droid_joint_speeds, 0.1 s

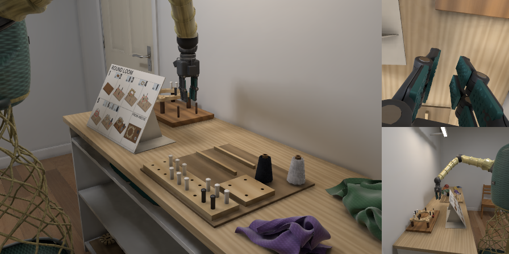R joints 116 41 38 104 -76 -53 -29, 730 -275 160, 1 0 -100, 98 -20 0, 26. Torso joints 768. Base. Camera -97 -1460 521, 55 77 -33, 81 -58 -1

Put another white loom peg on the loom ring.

[0.16, 0.39, -0.21, 0.22, -0.15, -0.03, -0.05, 0.77, 0.003, 0.000, 0.000, 0.00]
